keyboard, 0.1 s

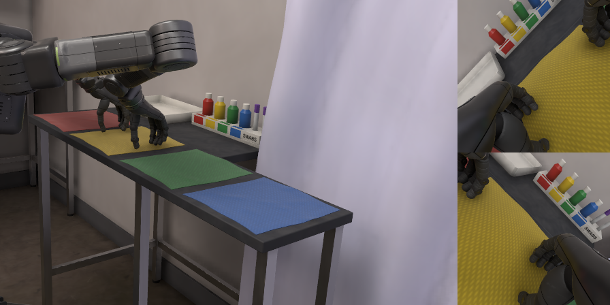R -212 426 1506, 2 100 2, 60 -3 80, 48, tips 15 15 124, 21 78 125, 4 78 125, -12 79 122, -28 81 109. L -333 427 1653, 2 100 1, -88 2 -48, 47, tips 15 -16 124, 21 -78 125, 4 -78 125, -12 -79 122, -27 -81 109. Base. Camera 445, 2 28 96, 100 -7 0

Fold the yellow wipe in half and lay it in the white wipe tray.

R> f1 L> f1 w1
